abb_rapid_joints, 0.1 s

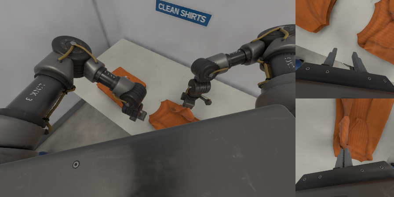R joints 85 47 -117 135 -69 -24 115, 330 -295 167, 0 1 -100, -86 51 0, 2. L joints 85 -10 -122 117 -68 -28 -1, 333 3 142, 17 -5 -98, -59 -81 -6, 48. Torso joints 888. Base. Head -12 62. Camera 113 -14 765, 46 -10 -88, -21 -98 0
T_ROB_R: MoveAbsJ [84.6,46.6,-117.3,134.9,-69.1,-24.3,115.0], vmax, fine, tool0;
T_ROB_R: g_MoveTo 2.0;
T_ROB_L: MoveAbsJ [85.0,-10.1,-121.6,117.3,-67.7,-27.7,-0.5], vmax, fine, tool0;
T_ROB_L: g_MoveTo 47.8;
Set_torso [888.4];
Set_base [0.0,0.0,0.0];
Set_head [-12.0,62.0];

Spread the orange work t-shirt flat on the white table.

T_ROB_R: MoveAbsJ [85.5,49.4,-116.9,131.3,-68.5,-21.8,112.3], vmax, fine, tool0;
T_ROB_R: g_MoveTo 5.0;
T_ROB_L: MoveAbsJ [85.0,-10.0,-121.6,117.3,-67.6,-27.7,-0.6], vmax, fine, tool0;
